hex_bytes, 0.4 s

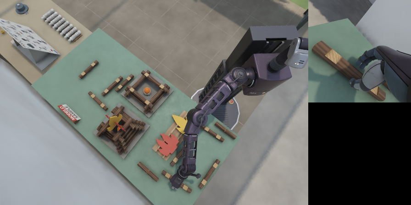R 139 1192 -106, 0 100 0, -55 0 -84, 32, tips 13 18 104, 20 63 105, 5 63 105, -9 34 55, -18 33 50. Base. Camera 1225, 0 95 31, 100 0 0

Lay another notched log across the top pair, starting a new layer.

80880086A800800800BCB7F882580D7FF7B38048007B580C8007FC81580A8037FF800800800
